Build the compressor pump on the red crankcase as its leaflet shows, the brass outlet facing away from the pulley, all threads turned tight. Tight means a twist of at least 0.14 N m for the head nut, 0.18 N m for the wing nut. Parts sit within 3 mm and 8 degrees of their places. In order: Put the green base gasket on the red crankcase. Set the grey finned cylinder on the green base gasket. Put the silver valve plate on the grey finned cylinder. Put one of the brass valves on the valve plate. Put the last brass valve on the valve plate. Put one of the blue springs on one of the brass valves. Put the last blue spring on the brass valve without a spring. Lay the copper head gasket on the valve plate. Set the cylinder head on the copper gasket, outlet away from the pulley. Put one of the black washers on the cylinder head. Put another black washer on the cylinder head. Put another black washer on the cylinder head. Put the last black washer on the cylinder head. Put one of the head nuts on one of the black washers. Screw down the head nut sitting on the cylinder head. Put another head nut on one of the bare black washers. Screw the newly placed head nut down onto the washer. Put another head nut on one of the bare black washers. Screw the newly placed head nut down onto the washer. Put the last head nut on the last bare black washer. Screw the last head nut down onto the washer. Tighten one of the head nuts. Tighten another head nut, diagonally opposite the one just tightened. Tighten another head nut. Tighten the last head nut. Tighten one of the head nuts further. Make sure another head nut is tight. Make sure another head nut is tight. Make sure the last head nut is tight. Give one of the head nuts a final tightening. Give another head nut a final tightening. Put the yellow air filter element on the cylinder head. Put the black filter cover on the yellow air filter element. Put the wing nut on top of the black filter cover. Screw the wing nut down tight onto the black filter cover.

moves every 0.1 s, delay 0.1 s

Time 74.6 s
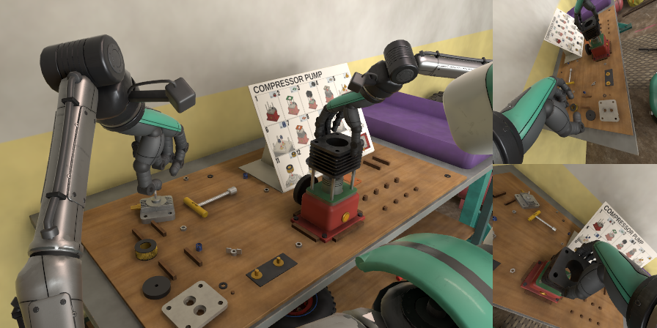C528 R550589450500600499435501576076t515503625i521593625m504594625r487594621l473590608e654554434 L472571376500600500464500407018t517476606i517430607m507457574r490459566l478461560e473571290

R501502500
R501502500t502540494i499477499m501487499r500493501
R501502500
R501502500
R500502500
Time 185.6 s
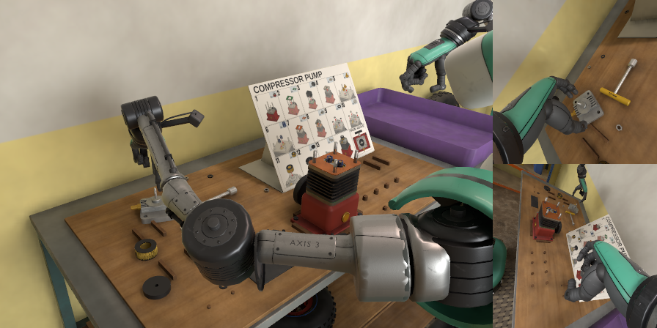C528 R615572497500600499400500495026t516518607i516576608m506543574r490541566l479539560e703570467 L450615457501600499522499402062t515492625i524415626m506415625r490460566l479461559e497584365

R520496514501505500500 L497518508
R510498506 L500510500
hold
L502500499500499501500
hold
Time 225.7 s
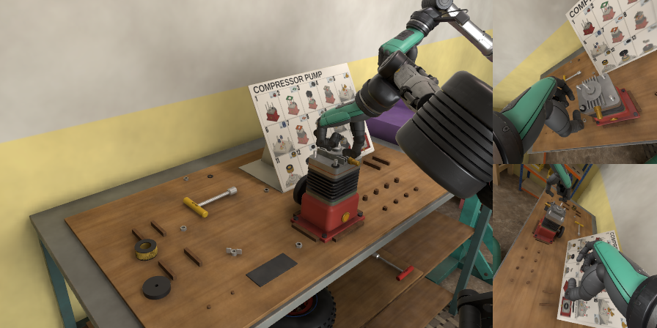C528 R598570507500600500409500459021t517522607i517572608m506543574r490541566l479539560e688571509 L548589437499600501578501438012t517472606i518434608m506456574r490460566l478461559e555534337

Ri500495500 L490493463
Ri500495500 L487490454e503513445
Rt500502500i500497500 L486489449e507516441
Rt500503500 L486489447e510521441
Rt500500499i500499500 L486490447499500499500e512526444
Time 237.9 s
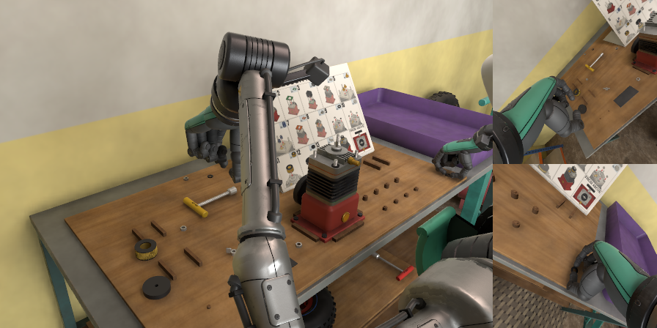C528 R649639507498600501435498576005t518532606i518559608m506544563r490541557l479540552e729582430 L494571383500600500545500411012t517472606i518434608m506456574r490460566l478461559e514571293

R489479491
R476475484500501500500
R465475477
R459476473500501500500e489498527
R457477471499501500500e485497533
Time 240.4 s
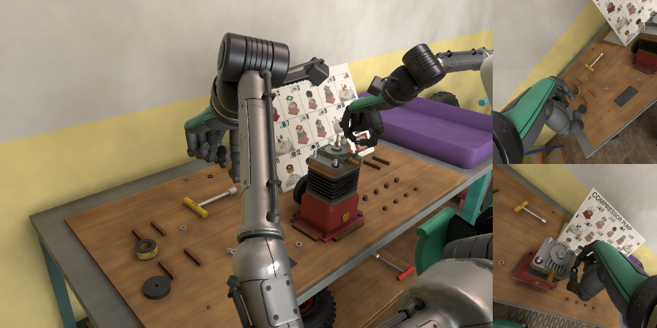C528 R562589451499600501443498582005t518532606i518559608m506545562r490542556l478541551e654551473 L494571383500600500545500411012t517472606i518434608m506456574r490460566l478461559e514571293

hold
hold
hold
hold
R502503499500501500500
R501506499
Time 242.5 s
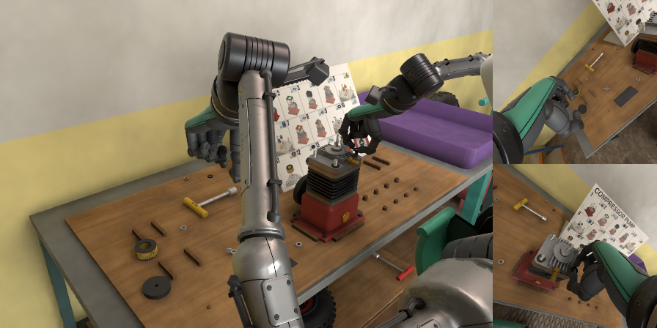C528 R562594451499600501444498583005t518532606i518559608m506545562r490542556l478541551e654552474 L494571383500600500545500411012t517472606i518434608m506456574r490460566l478461559e514571293

R502505500
R502505500
R502506500
R501506500t498502498i501494497r500501500l500501500
hold
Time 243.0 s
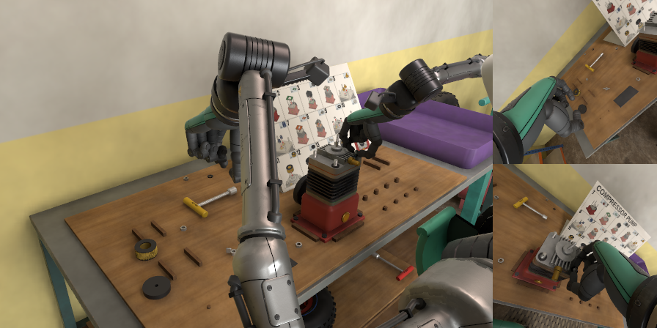C528 R562596451499600502444498583005t518532606i518559608m506545562r490542556l478541551e654553474 L494571383500600500545500411012t517472606i518434608m506456574r490460566l478461559e514571293

hold
R502501500
hold
hold
Rt500501499i501497499
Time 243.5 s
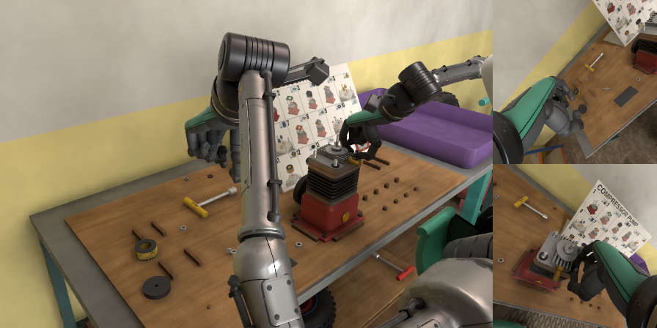C528 R562597451499600502444498583005t517532607i518559608m506545562r490543556l478542551e654553474 L494571383500600500545500411012t517472606i518434608m506456574r490460566l478461559e514571293

Rt501500500i500499500
Rt500499500i500501500
Rt500498500i500502500
Rt499497500i499503500
Rt500496500i499506500m500499505r500500503l501498502
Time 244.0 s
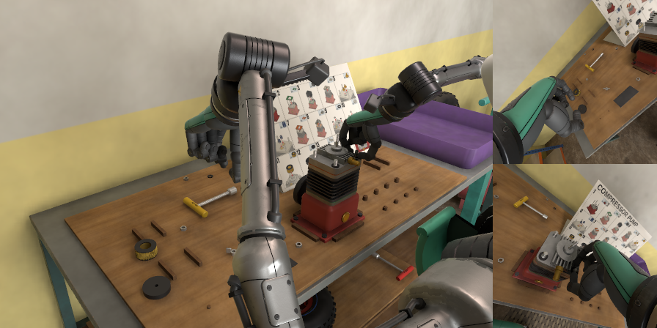C528 R562597451499600502444498583008t517530607i518561608m506545562r490543556l478542551e654553474 L494571383500600500545500411012t517472606i518434608m506456574r490460566l478461559e514571293

Rt500498500m500498507r500499504l500499503
Rt501499500m500498507r500498507l500499504
Rm500500506l500499503
Rm500500505r500501503l501498504
Rr500500502
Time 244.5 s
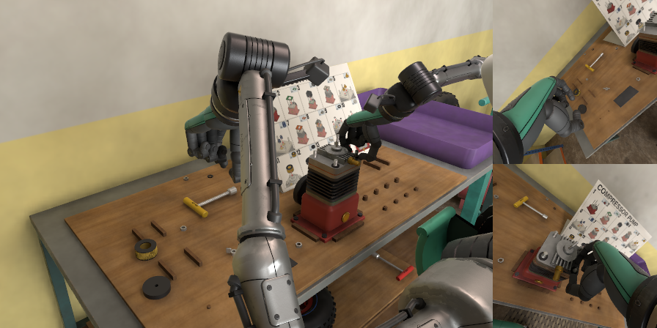C528 R562597451499600502444498583012t517528607i518566608m506543573r490541563l478540556e654553474 L494571383500600500545500411012t517472606i518434608m506456574r490460566l478461559e514571293

Rr500500502l501499503
R502499500r500499502
R502496500
R502491500
R502486500
R502484500
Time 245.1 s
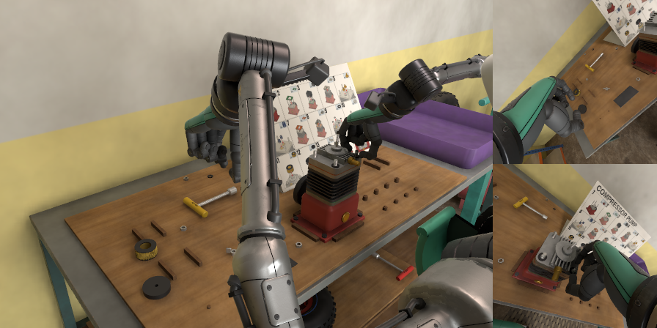C528 R562594451499600501444498583012t517528607i518566608m506543574r490541566l479538559e654552474 L494571383500600500545500411012t517472606i518434608m506456574r490460566l478461559e514571293

R502487500
R502492500
hold
hold
hold
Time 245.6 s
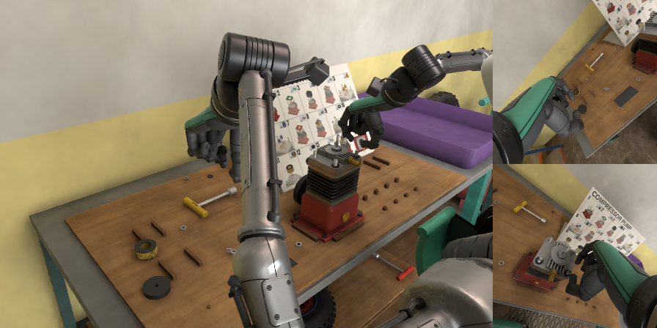C528 R562589451499600501444498583012t517528607i518566608m506543574r490541566l479538559e654550473 L494571383500600500545500411012t517472606i518434608m506456574r490460566l478461559e514571293

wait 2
R506500503
R513498507
R523494513
R533491519499500500500e529502501
R541489525e538504499
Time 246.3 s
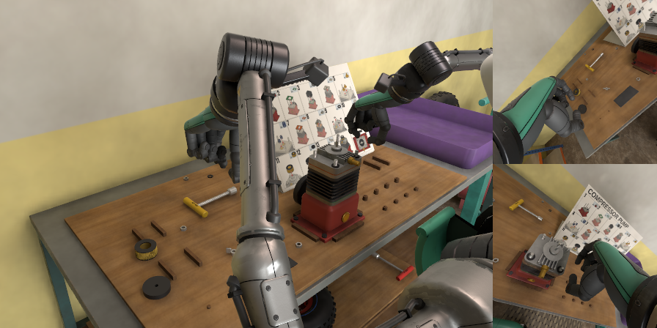C528 R570587455499600501444499583012t517528607i518566608m506543574r490541566l479538559e663552474 L494571383500600500545500411012t517472606i518434608m506456574r490460566l478461559e514571293

R545488528e543507497
R547488529
R547488529
R547488529
R547487529
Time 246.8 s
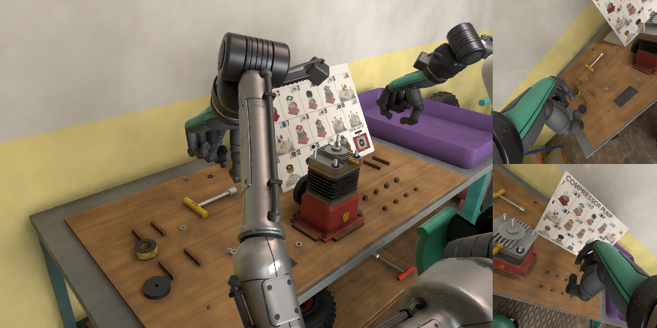C528 R592581470499600500444499583012t517528607i518566608m506543574r490541566l479538559e690559470 L494571383500600500545500411012t517472606i518434608m506456574r490460566l478461559e514571293

R547487529
R547488529
R547488529500499499500
R546488528
R543489526
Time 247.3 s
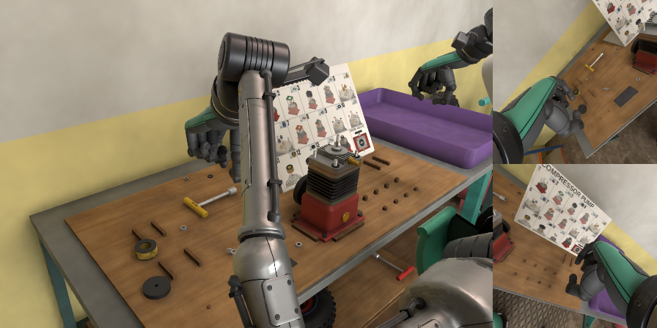C528 R615574485499600500443500582012t517528607i518566608m506543574r490541566l479538559e707568460 L494571383500600500545500411012t517472606i518434608m506456574r490460566l478461559e514571293

R537491523
R528494517
R518496511
R509499505
hold
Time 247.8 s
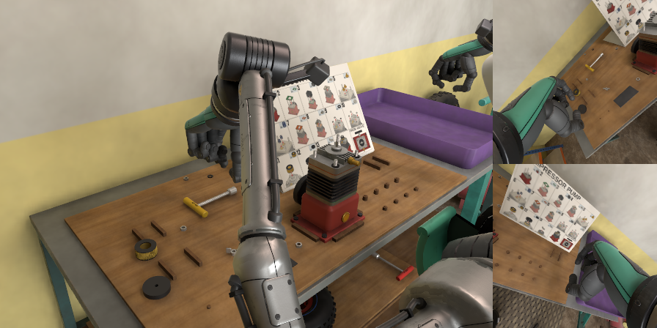C528 R627570493499600500443500582012t517528607i518566608m506543574r490541566l479538559e713571455 L494571383500600500545500411012t517472606i518434608m506456574r490460566l478461559e514571293

R502501500
hold
hold
B502501500
B509504500
R501502500499500500500 L501501500 B518508500
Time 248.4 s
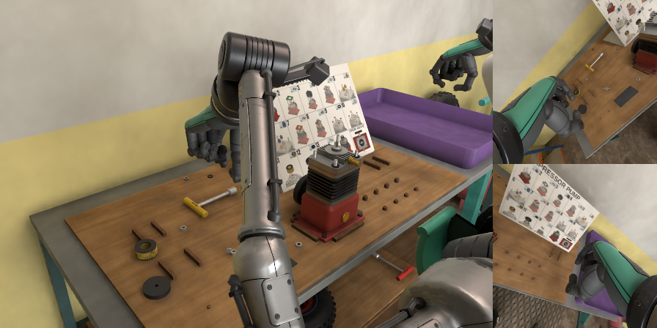C528 R626570493499600500443499582012t517528607i518566608m506543574r490541566l479538559e711571456 L494570383499600500545501411012t517472606i518434608m506456574r490460566l478461559e513571293

B527512500
B533516500
B537518500
B537517500
B534516500
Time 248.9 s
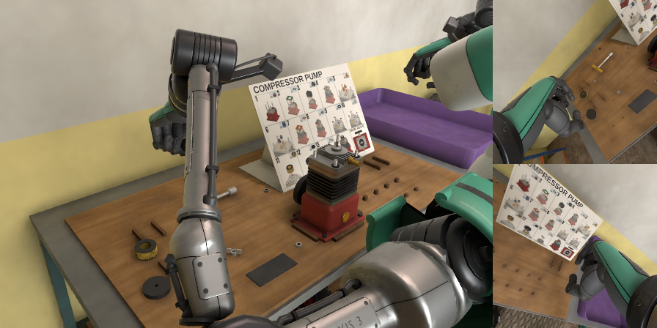C528 R609570501500600499443501582012t517528607i518566608m506543574r490541566l479538559e695571464 L476571391500600500545500411012t517472606i518434608m506456574r490460566l478461559e497571301

B529514500
B522510500
B512505501
hold
hold
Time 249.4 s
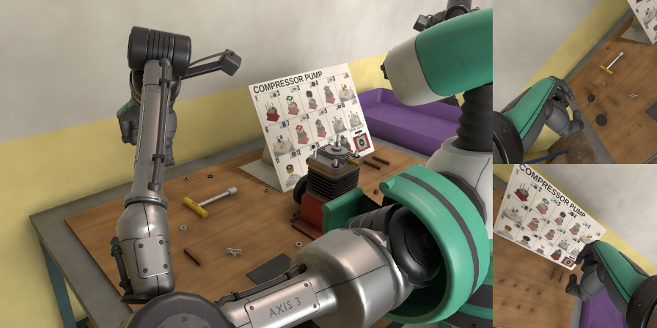C528 R600570505500600499443501582012t517528607i518566608m506543574r490541566l479538559e685571468 L467571395500600500545500411012t517472606i518434608m506456574r490460566l478461559e488571305

hold
hold
hold
hold
hold
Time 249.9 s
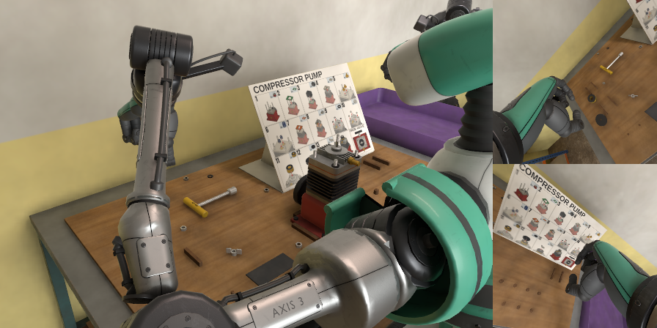C528 R600571505500600499443501582012t517528607i518566608m506543574r490541566l479538559e685571469 L467571395500600500545500411012t517472606i518434608m506456574r490460566l478461559e488571306

L503500500
L502503505
L502507512
L503513524500501500500
L505518535
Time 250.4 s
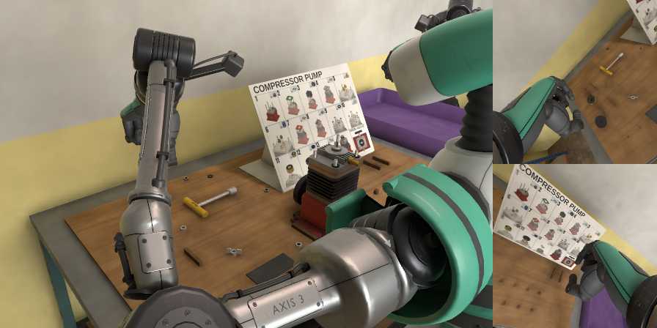C528 R600570505500600499443500582012t517528607i518566608m506543574r490541566l479538559e686571469 L468573400500600500545500411012t517472606i518434608m506456574r490460566l478461559e487569307

L506521545500502500500
L506524549
L505526551501502501500
L505526551
L506525551501502501500e491487532
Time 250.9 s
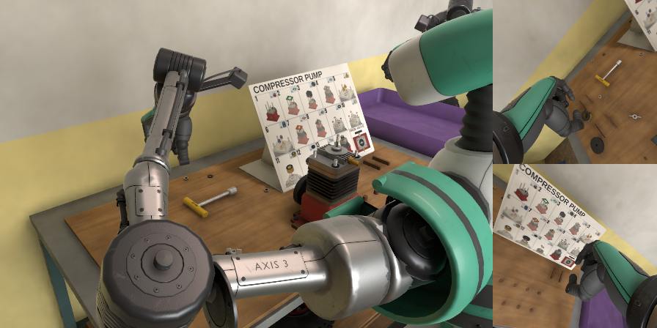C528 R600570505500600499443500582012t517528607i518566608m506543574r490541566l479538559e686571469 L470585424500600500542500409012t517472606i518434608m506456574r490460566l478461559e481561321

L506525551e492488535
L505525552502501501500e493491538
L505525552502501501500e495492540
L505525551501502501500
L505526551501502500500
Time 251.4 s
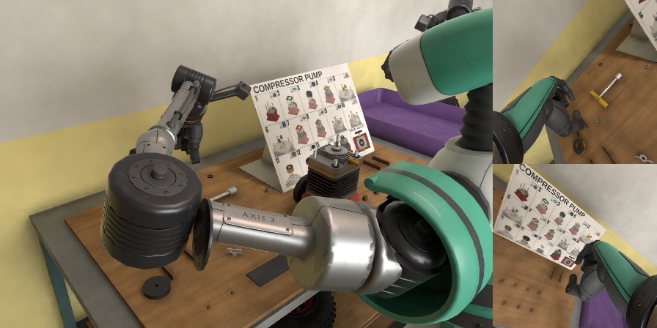C528 R600570505500600499443500582012t517528607i518566608m506543574r490541566l479538559e686571469 L472598450500600500539500408012t517472606i518434608m506456574r490460566l478461559e478555343

L505526551
L505525551501501501500
L506525551501502501500
L506525552
L505525552502501501500e512511546
